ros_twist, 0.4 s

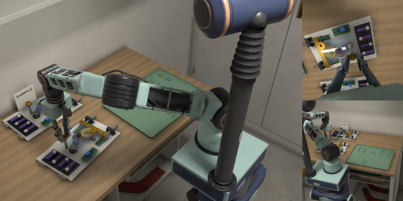R 532 290 89, 0 0 -100, -12 99 0, 25. Base. Camera -357 794 1068, 50 -58 -64, -75 -66 0

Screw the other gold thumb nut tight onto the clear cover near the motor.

twist: {linear: {x: -0.003, y: 0.004, z: -0.007}, angular: {x: 0.01, y: 0.01, z: -0.04}}
gripper: {position: 0.017}
cmd_vel: {linear: {x: 0.000, y: 0.000}, angular: {z: 0.000}}
